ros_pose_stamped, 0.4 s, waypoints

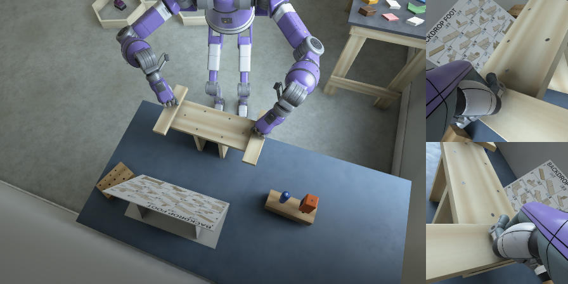R 556 -197 184, 4 1 -100, 82 57 4, 0, tips 36 81 82, 20 42 63, 6 39 63, -10 38 59. L 661 199 178, 3 -1 -100, -64 77 -3, 0, tips 37 -82 84, 21 -43 64, 5 -40 63, -10 -38 59. Base. Camera 1165 132 1194, -40 -11 -91, -11 99 -8
right_pose: {position: {x: 0.5563, y: -0.1968, z: 0.1836}, orientation: {x: 0.464, y: 0.885, z: 0.014, w: 0.016}}
right_gripper: {position: 0.0000}
right_thumb: {thumb_x: 0.0362, thumb_y: 0.0810, thumb_z: 0.0816}
right_index: {index_x: 0.0201, index_y: 0.0424, index_z: 0.0635}
right_middle: {middle_x: 0.0058, middle_y: 0.0388, middle_z: 0.0632}
right_ring: {ring_x: -0.0104, ring_y: 0.0380, ring_z: 0.0587}
left_pose: {position: {x: 0.6614, y: 0.1990, z: 0.1782}, orientation: {x: -0.342, y: 0.940, z: -0.010, w: 0.011}}
left_gripper: {position: 0.0000}
left_thumb: {thumb_x: 0.0374, thumb_y: -0.0816, thumb_z: 0.0836}
left_index: {index_x: 0.0206, index_y: -0.0434, index_z: 0.0635}
left_middle: {middle_x: 0.0050, middle_y: -0.0402, middle_z: 0.0633}
left_ring: {ring_x: -0.0101, ring_y: -0.0377, ring_z: 0.0590}
base: {forward: 0.0000, left: 0.0000, turn_left: 0.000}

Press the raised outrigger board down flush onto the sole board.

right_pose: {position: {x: 0.5601, y: -0.1998, z: 0.1841}, orientation: {x: 0.464, y: 0.886, z: -0.003, w: -0.002}}
right_thumb: {thumb_x: 0.0394, thumb_y: 0.0834, thumb_z: 0.0850}
right_index: {index_x: 0.0204, index_y: 0.0421, index_z: 0.0638}
right_middle: {middle_x: 0.0059, middle_y: 0.0398, middle_z: 0.0634}
right_ring: {ring_x: -0.0104, ring_y: 0.0380, ring_z: 0.0586}
left_pose: {position: {x: 0.6616, y: 0.1997, z: 0.1780}, orientation: {x: -0.342, y: 0.940, z: 0.001, w: 0.002}}
left_thumb: {thumb_x: 0.0344, thumb_y: -0.0836, thumb_z: 0.0800}
left_index: {index_x: 0.0206, index_y: -0.0423, index_z: 0.0637}
left_middle: {middle_x: 0.0050, middle_y: -0.0404, middle_z: 0.0636}
left_ring: {ring_x: -0.0100, ring_y: -0.0378, ring_z: 0.0591}
base: {forward: 0.0001, left: 0.0000, turn_left: 0.000}
